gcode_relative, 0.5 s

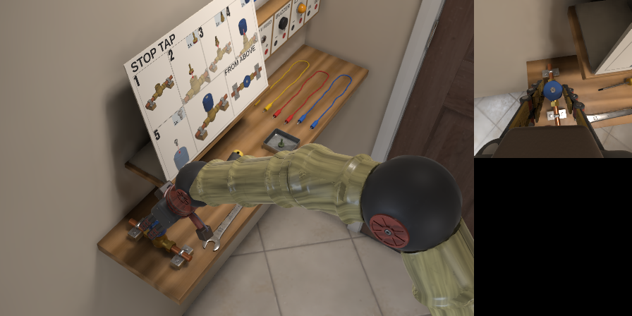R 592 -179 103, 46 -15 -88, -31 -95 0, 41. Camera 206 371 1040, 23 -63 -74, -93 -37 3

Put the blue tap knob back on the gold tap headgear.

G91 G1 X1.0 Y-0.5 Z-7.7 A-0.1 B-0.1 C0.0 S29.5
